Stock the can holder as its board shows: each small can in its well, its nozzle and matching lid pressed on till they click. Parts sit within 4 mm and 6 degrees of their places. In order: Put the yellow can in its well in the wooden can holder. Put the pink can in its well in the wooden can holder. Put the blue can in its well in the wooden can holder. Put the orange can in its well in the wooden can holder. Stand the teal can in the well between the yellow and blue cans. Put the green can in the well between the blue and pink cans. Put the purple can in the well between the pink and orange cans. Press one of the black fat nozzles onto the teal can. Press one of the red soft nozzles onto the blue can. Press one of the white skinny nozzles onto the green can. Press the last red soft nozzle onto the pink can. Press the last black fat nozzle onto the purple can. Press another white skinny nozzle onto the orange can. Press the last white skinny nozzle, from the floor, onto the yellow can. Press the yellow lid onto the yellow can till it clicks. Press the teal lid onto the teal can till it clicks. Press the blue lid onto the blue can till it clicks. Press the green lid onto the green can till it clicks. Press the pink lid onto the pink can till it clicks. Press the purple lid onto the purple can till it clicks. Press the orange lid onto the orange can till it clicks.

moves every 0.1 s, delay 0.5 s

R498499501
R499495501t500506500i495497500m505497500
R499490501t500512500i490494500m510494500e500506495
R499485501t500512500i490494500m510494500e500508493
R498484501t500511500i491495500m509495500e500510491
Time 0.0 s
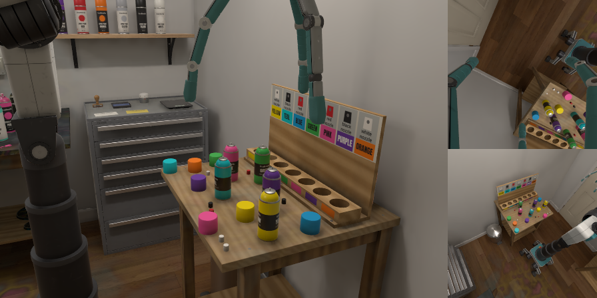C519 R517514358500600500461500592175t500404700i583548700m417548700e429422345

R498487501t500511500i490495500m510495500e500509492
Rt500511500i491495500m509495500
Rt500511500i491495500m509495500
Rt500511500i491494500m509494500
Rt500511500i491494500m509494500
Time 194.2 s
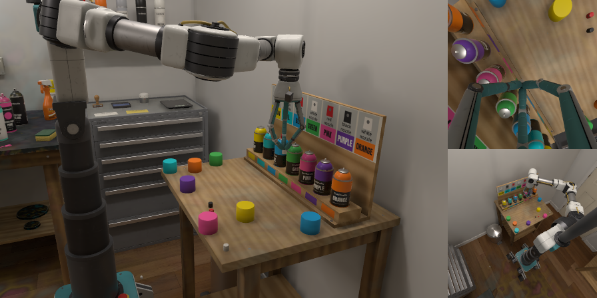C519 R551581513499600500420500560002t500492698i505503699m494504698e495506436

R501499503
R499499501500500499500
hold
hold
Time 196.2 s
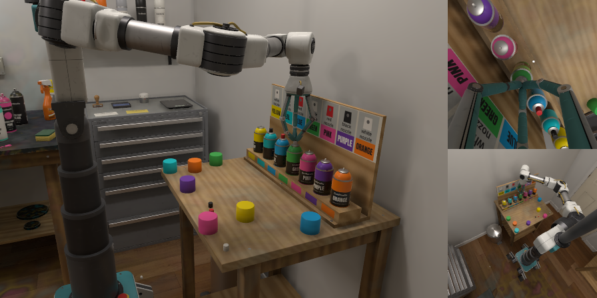C519 R561581528501600500420501560002t500492698i505503698m494504698e501507457

R499496500
R498494500
R498492500
R498491501
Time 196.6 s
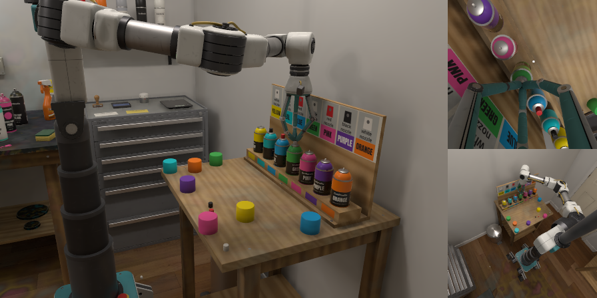C519 R561581528501600500420501560002t500492698i505503698m494504698e501507457

R498491501
hold
hold
hold
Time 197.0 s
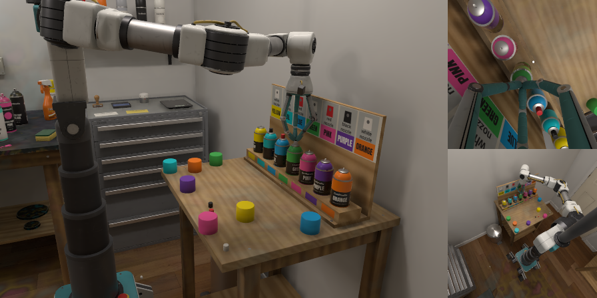C519 R561581527500600500420500560002t500492698i505503698m494504698e501506457

hold
R498502501
R498506501
R498507501
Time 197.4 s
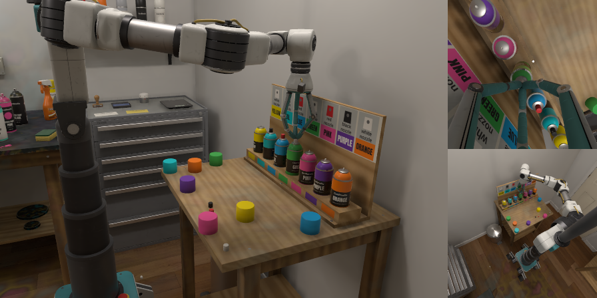C519 R561579527500600500420500560002t500492698i505503698m494504698e501505457

hold
hold
hold
hold
R499498500m518489492
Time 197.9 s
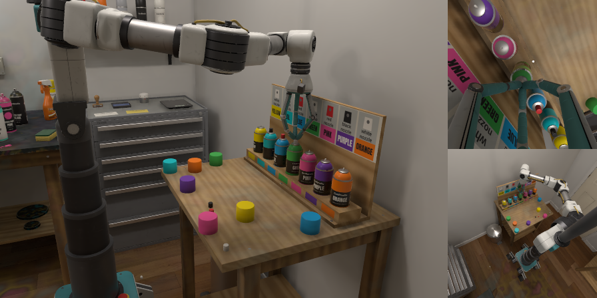C519 R561580528500600500420500560002t500492698i505503698m494504698e501506457

R499496500t500508497i489493495m512493495
R499493500t500498500i502500499m500500499
R499491501t500491501i510505501m491505501
R498491501t500489501i512507501m490506501
Rt500492501i509505501
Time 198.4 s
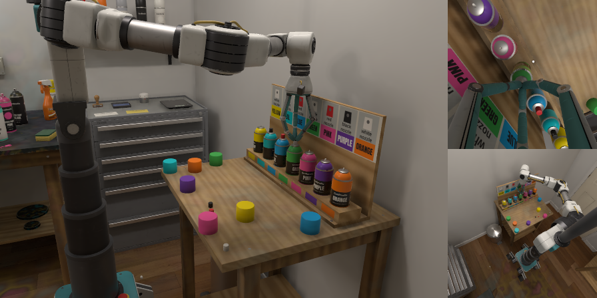C519 R561581528500600500420500560002t500492698i505503698m494504698e501506457

Rt500498501i503502501
Rm499500500
Rt500501500
hold
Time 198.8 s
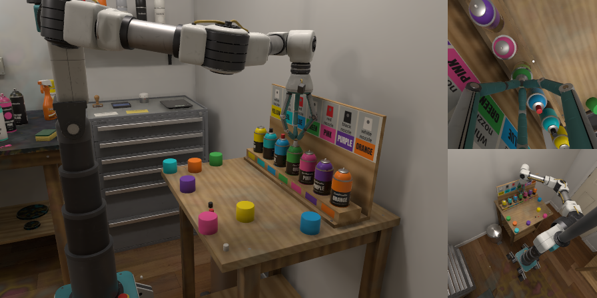C519 R561579528500600500420500560013t500486699i511506699m489506699e501506457

R497498500
R493493496
R485489490
R472495480
R459507470
R449519463e481507445
R444524459
